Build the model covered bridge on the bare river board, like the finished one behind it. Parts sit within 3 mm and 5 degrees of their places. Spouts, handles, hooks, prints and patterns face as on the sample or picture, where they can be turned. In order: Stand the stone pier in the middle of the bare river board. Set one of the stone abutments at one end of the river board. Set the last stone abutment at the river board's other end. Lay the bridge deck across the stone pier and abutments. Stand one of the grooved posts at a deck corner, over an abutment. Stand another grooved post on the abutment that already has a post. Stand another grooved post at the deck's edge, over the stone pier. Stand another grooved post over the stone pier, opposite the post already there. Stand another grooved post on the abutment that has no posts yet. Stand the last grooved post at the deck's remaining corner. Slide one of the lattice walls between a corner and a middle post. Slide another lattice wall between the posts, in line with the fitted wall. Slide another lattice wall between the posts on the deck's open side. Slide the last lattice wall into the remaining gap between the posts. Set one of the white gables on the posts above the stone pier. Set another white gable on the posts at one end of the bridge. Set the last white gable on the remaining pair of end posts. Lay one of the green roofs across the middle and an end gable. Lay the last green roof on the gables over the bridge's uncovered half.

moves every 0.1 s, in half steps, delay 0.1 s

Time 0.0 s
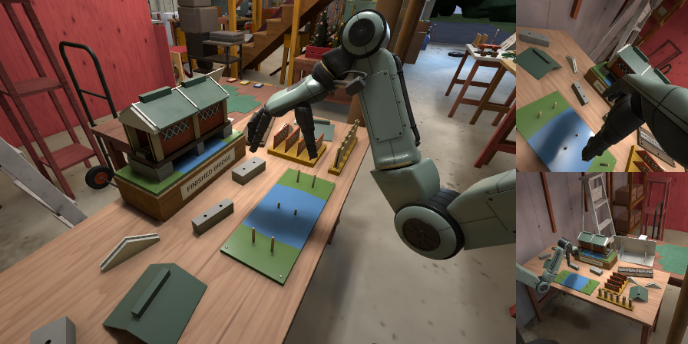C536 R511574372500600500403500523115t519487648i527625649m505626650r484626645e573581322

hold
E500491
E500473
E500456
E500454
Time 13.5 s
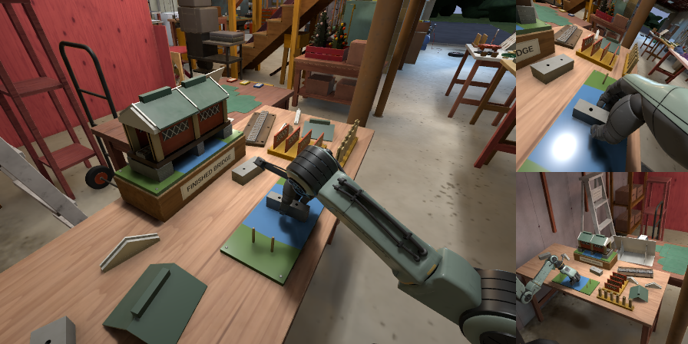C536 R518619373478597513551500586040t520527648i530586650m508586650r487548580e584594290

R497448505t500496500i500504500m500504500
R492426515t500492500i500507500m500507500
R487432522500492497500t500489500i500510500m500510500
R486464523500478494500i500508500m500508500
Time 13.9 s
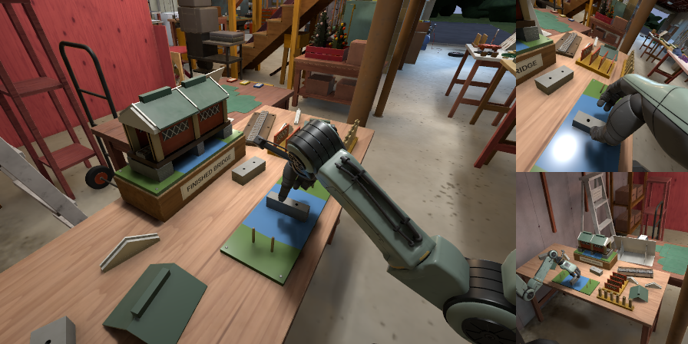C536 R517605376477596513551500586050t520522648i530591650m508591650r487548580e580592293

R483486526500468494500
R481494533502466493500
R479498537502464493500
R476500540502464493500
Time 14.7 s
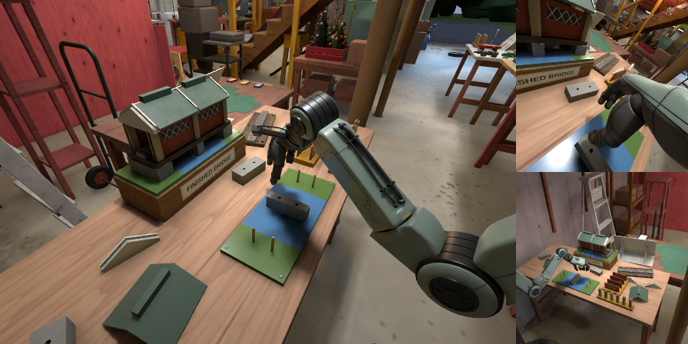C536 R508602391484599504501496600063t520515648i530597650m508597650r487548580e575589304

R473500542503466495500
R473498542503466495500
R475498541503466495500
R475498541502466496500
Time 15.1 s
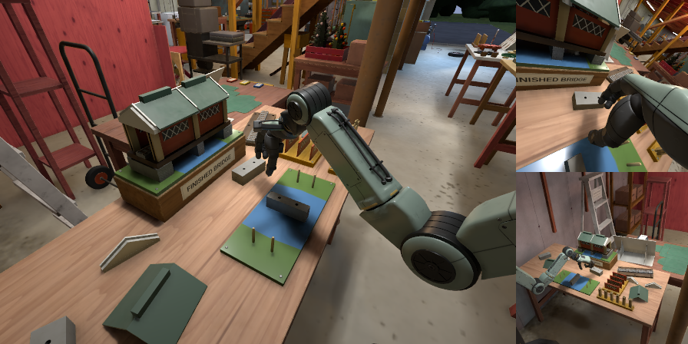C536 R502602400489599502474495596063t520515648i530597650m508597650r487548580e572585312

R475500541500464494500
R475500541502464493500
R473498539502466493500
R475498541503466495500
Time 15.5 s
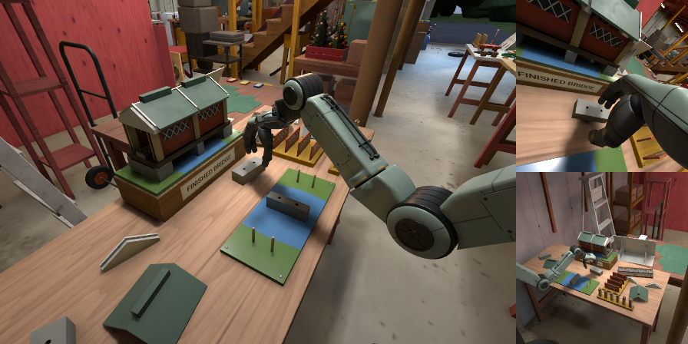C536 R497602410494600500448497586063t520515648i530597650m508597650r487548580e568579322

R478500535502464496500
R483502526500464494500
R484514522500472494500
R483532526500484497500
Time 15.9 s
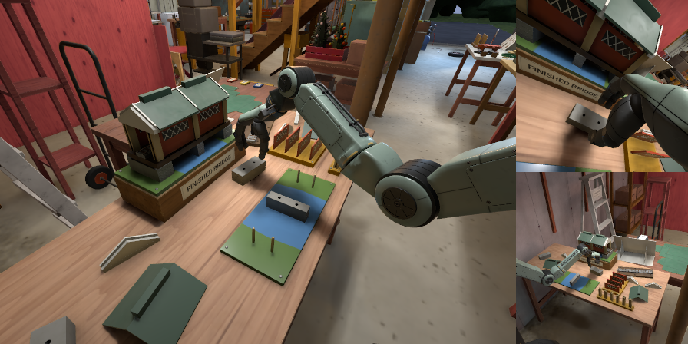C536 R492602417499600499427500569063t520515648i530597650m508597650r487548580e565572331

R487542522502492499500
R494540511
R500530503
hold
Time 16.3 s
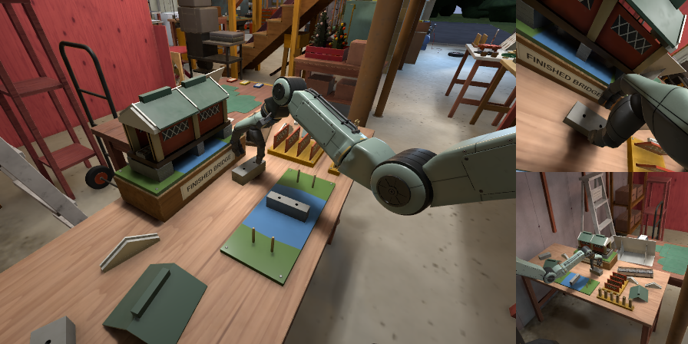C536 R490610421501600499423501564063t520515648i530597650m508597650r487548580e563568335

R500502497
hold
hold
hold
R500516500
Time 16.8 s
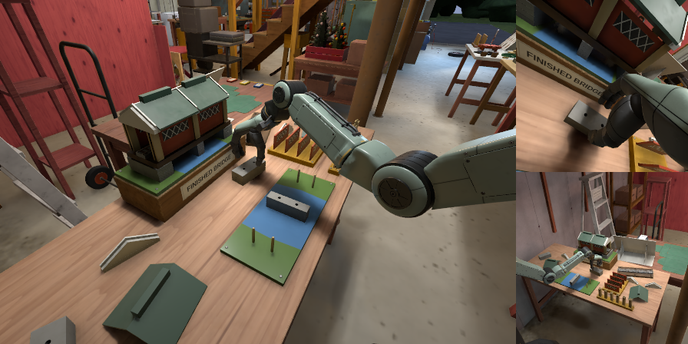C536 R490611420500600500424500564063t520515648i530597650m508597650r487548580e563569334

R500532500501500502500t500503500i500498500m500498500
R500538500t500506500i500495500m500495500
R500536500
R500530500t500505500i500495500m500495500
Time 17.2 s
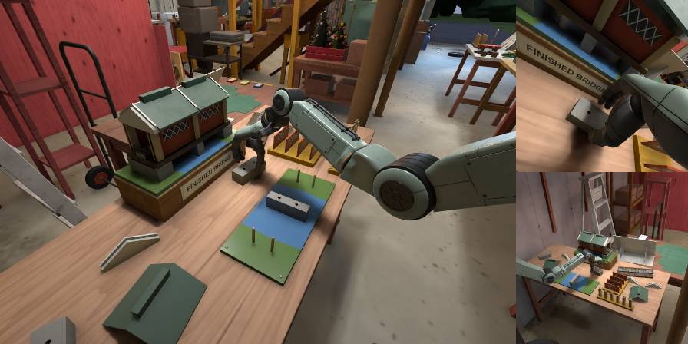C536 R490617420500600500423500564059t520518648i530595650m508596650r487548580e564570334

R500518500t500504500i500495500m500495500
R502508499i500495500m500495500
Rt499498500i500495500m500495500
Rt500503500i500498500m500498500
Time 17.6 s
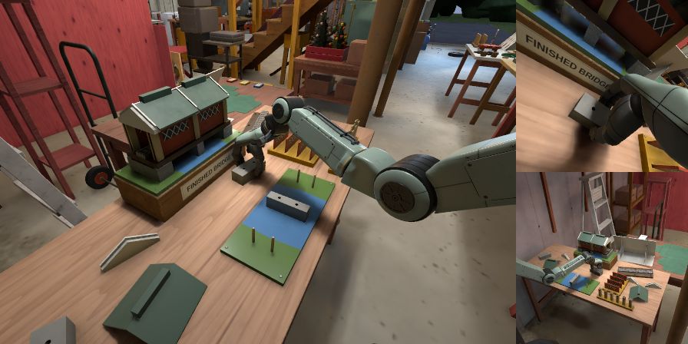C536 R490621420500600500424500564048t520522648i530589650m508590650r487548580e564571333

Rt501516498i500494499m500494498r500501497
Rt502529494i499490498m499490497r500500496
Rt502531492i499487497m499488496
Rt502531492i498484497m499485496r500500497
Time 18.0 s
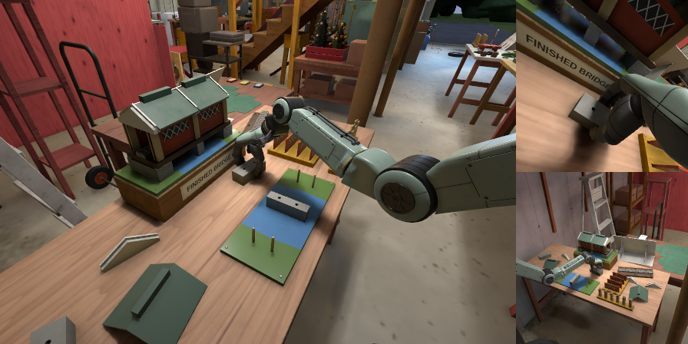C536 R490622420500600500424499564045t520524649i531588650m508588650r486549577e564571333

Rm500484495r500500497
R500496500t503530492r500500497
R500480500i499484496r500501497
R502460499r500501497
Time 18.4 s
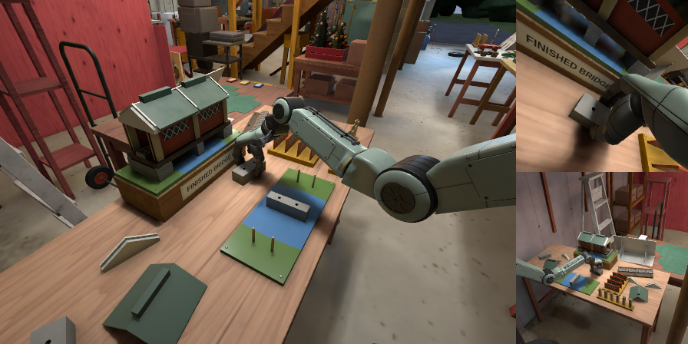C536 R490621420500600500424500564044t520524649i530587650m508587650r487548574e564571333

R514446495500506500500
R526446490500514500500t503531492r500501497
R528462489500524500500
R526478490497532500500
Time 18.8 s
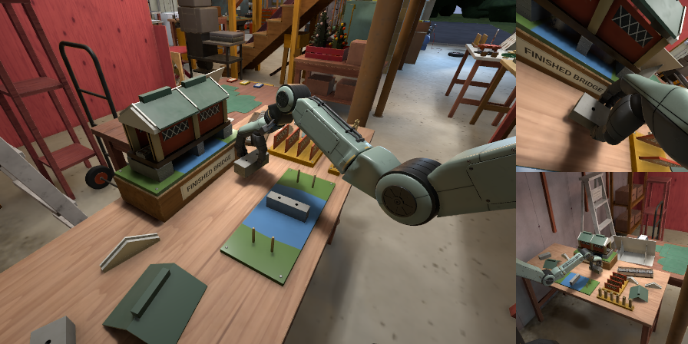C536 R493611419499600501427499568044t520524649i531587650m508587650r486550570e566572332

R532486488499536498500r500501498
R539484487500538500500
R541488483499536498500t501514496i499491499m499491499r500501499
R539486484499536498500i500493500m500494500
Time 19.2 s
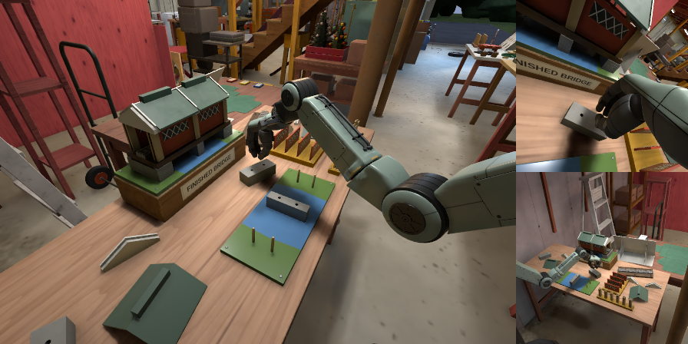C536 R500607417499600501448499585001t522552642i529572646m508573645r486551568e568577326

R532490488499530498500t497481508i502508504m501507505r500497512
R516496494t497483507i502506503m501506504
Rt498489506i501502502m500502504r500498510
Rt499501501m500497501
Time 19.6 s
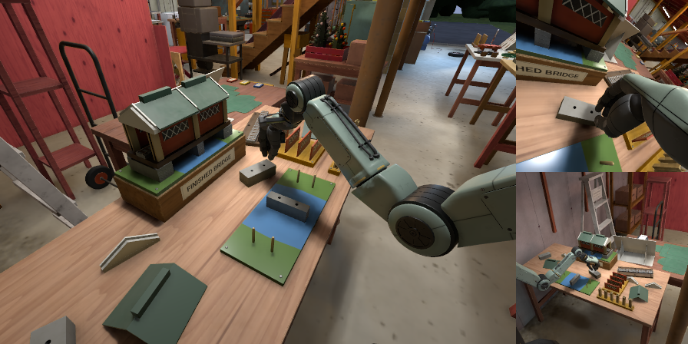C536 R507605414499600500466500594013t520543647i531575650m508575649r487548576e569579323

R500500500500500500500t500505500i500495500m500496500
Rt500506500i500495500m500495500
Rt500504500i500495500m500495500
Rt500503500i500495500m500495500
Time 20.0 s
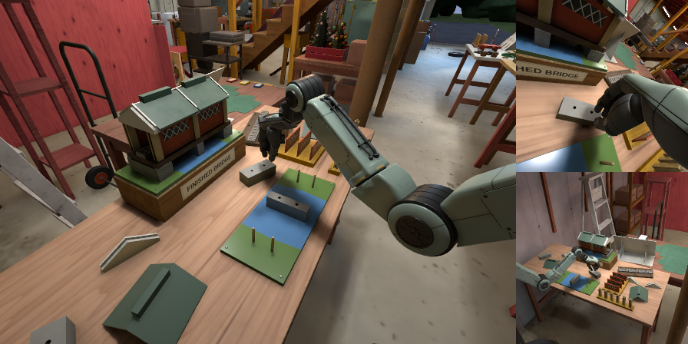C536 R507605414499600500466500594007t520545648i531571650m508571650r487548579e569579323

Rt500504500i500495500m500495500
R498494501t500495500i500503500m500503500
R493482501t500491500i500508500m500508500
R489476502500494500500t500487500i500512500m500512500
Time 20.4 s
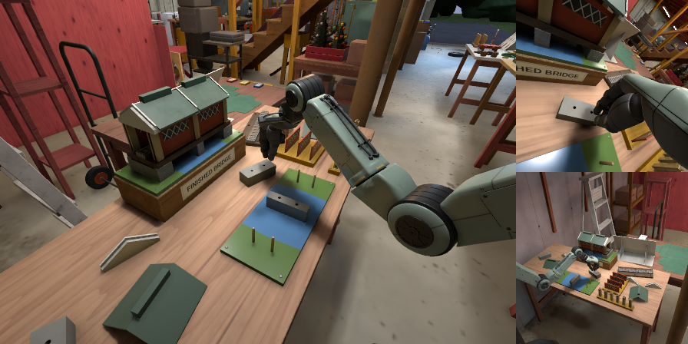C536 R507604414499600500466500594000t520548649i531566650m508565650r487548579e569579323

R484488503500482500500t500488500i500512500m500512500
R478504506500474500500t500488500i500511500m500512500
R473512508500470500500t500488500i500511500m500511500
R473520508500470500500t500488500i500511500m500511500
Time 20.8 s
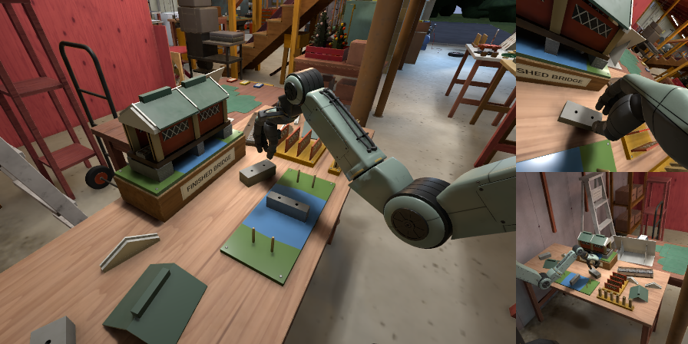C536 R503602415500600500455500589028t520533649i531580650m508580650r487548579e567577325

R476528505500474500500t500488500i500511500m500511500
R481532503500482500500t500489500i500511500m500510500
R491532502i500507500m500507500
R498528501
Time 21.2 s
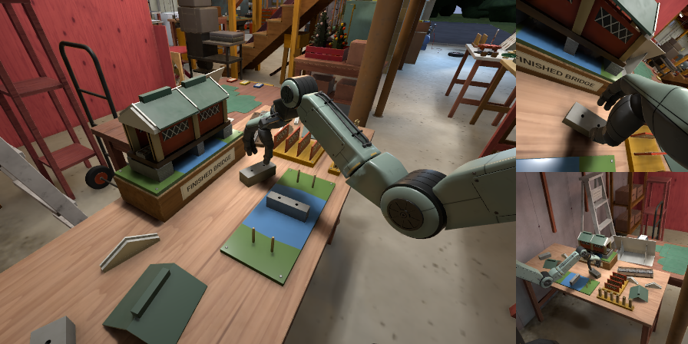C536 R498608417500600500439501579056t519518649i531594650m508594650r487548579e567575328

R500514500
hold
hold
R500500500
